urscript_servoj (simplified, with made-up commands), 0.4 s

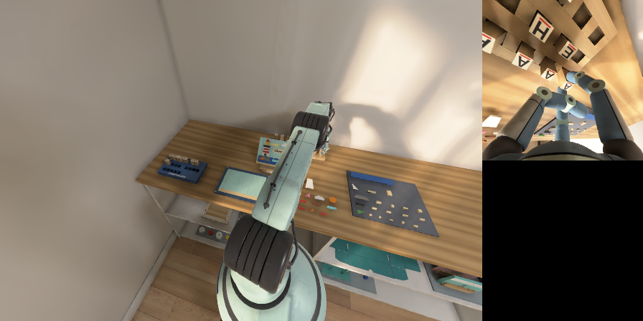R joints 102 74 40 -10 61 70, -225 -699 57, -25 -5 -97, -94 -21 26, 26, tips 0 28 102, 15 8 150, -16 8 150. Torso joints 314. Base. Head -73 46. Camera -8 132 728, 20 -67 -72, -96 -28 0
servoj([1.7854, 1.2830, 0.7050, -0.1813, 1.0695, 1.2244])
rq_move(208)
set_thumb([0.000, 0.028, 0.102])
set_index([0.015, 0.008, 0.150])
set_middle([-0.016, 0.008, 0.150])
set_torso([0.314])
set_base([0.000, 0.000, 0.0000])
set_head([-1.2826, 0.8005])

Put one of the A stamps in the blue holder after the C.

servoj([1.7568, 1.1499, 0.8103, -0.1716, 1.0773, 1.1539])
rq_move(235)
set_index([0.010, 0.007, 0.149])
set_middle([-0.011, 0.007, 0.148])
set_head([-1.2813, 0.7997])
